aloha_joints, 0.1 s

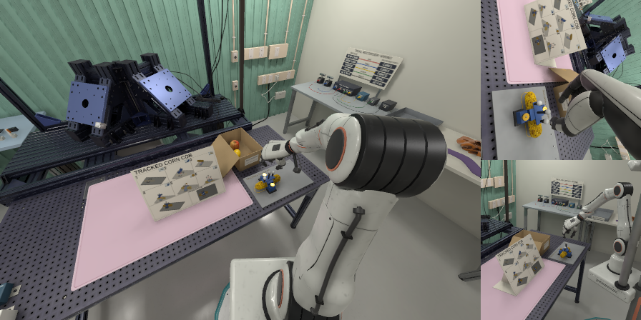R joints 15 14 116 -114 -48 65, 612 -31 213, 28 -16 -95, 38 92 -4, 26, tips 21 34 176, 22 100 178, 9 62 105, -14 57 94, -30 56 84. Torso joints 579. Base. Camera 23 154 848, 71 -2 -70, -3 -100 0
[0.265, 0.237, 2.023, -1.989, -0.845, 1.130, 0.19, 0.021, 0.034, 0.176, 0.022, 0.100, 0.178, 0.009, 0.062, 0.105, -0.014, 0.057, 0.094, -0.030, 0.056, 0.084, 0.579, 0.000, 0.000, 0.000]

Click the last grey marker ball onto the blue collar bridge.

[0.304, 0.174, 2.048, -1.951, -0.948, 1.160, 0.19, 0.022, 0.033, 0.176, 0.021, 0.099, 0.178, 0.009, 0.062, 0.105, -0.014, 0.057, 0.094, -0.031, 0.056, 0.084, 0.579, 0.000, 0.000, 0.000]
